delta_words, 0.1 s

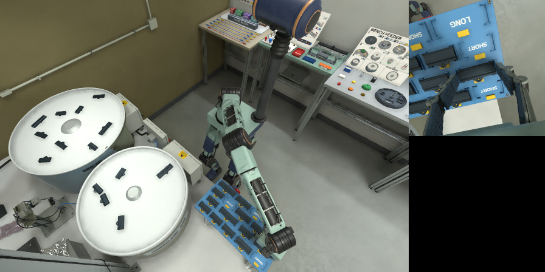R 234 1003 97, 2 100 1, 72 -1 -69, 82. Base. Camera 1011, -2 82 57, 100 3 0

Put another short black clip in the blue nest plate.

R left 6 up 16 away 2
